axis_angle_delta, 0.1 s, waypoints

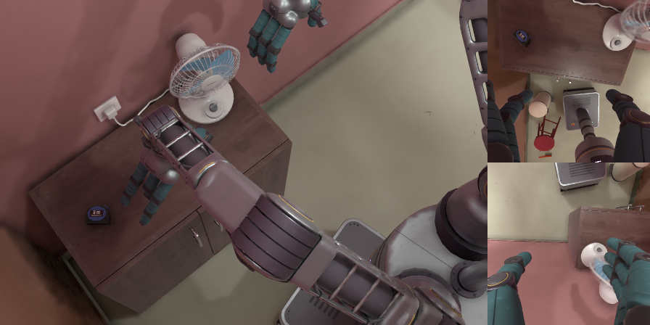R 733 -326 351, -4 10 -99, 18 98 9, 178, tips 0 -106 232, 37 100 235, 0 100 235, -37 100 235. L 737 178 355, 8 -5 -100, -9 -99 5, 178, tips 0 106 233, 37 -164 206, 0 -100 235, -37 -164 207. Camera 259 475 1840, 22 -26 -94, -80 -60 -2

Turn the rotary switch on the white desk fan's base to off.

right position: 1.6 0.7 0.0; rotation: 0.49 0.22 -0.84 18.3; gripper: 15.5; thumb: 0.0 0.9 0.0; index: 0.0 -1.6 0.0; middle: 0.0 -1.6 0.0; ring: 0.0 -1.6 0.0
left position: 1.7 -3.3 -3.8; rotation: -0.43 -0.65 -0.63 13.8; gripper: 15.6; thumb: 0.0 -0.9 -0.1; index: 0.0 0.0 0.0; middle: 0.0 1.5 0.0; ring: 0.0 0.1 0.1
